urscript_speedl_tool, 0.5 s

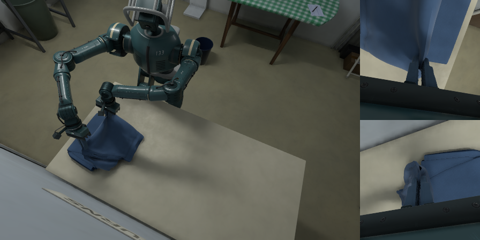R -437 952 347, 11 89 -44, -90 28 34, 5. L -350 954 527, -22 97 -12, -90 -16 41, 8. Base. Camera 1915, 4 88 47, 100 -4 0

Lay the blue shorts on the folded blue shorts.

speedl(in_tool([-0.015, 0.076, 0.028, -0.01, -0.06, 0.02]), a=5) # right
rq_move(245) # right
speedl(in_tool([-0.013, 0.052, 0.059, -0.07, 0.00, 0.00]), a=5) # left
rq_move(241) # left
set_base([0.000, 0.000, 0.000])
